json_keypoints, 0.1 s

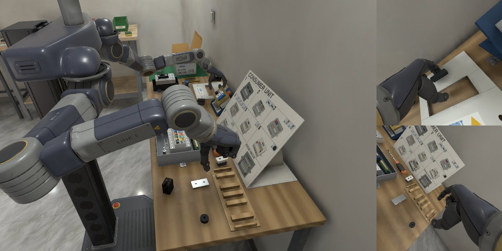R 399 -404 225, 0 0 -100, 91 42 0, 38, tips 11 9 124, 20 79 124, 6 46 63, -11 43 56, -22 42 51. L 638 444 26, 1 0 -100, -100 5 -1, 60, tips 15 -9 124, 23 -85 126, 7 -85 125, -10 -40 66, -22 -39 60. Base. Camera 257 -858 656, 12 82 -56, 98 -17 -4
{"right": {"points": [398.6, -404.6, 345.1, 372.4, -416.5, 225.0, 425.2, -392.0, 225.1], "thumb": [10.5, 9.1, 123.7], "index": [19.6, 79.1, 124.2], "middle": [6.3, 45.5, 62.6], "ring": [-10.5, 43.2, 56.1], "little": [-22.1, 42.2, 51.0]}, "left": {"points": [636.8, 443.2, 145.6, 597.4, 445.7, 25.4, 677.7, 441.4, 25.9], "thumb": [15.2, -9.3, 124.5], "index": [23.3, -84.8, 125.7], "middle": [6.6, -84.7, 125.1], "ring": [-9.8, -40.5, 66.2], "little": [-21.6, -39.3, 59.8]}, "base": [0.0, 0.0, 0.000]}

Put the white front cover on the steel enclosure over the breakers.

{"right": {"points": [398.4, -404.5, 345.1, 372.3, -416.3, 225.0, 425.0, -391.9, 225.2], "thumb": [10.4, 9.4, 123.6], "index": [19.6, 79.3, 124.4], "middle": [6.3, 45.6, 62.6], "ring": [-10.7, 43.5, 56.0], "little": [-21.7, 42.2, 51.0]}, "left": {"points": [637.9, 443.1, 145.9, 600.5, 445.5, 25.6, 676.9, 441.4, 26.1], "thumb": [15.2, -13.1, 124.5], "index": [23.3, -81.2, 125.7], "middle": [6.6, -80.6, 125.1], "ring": [-9.8, -40.5, 66.3], "little": [-21.5, -39.3, 59.9]}, "base": [-0.1, -0.1, 0.000]}
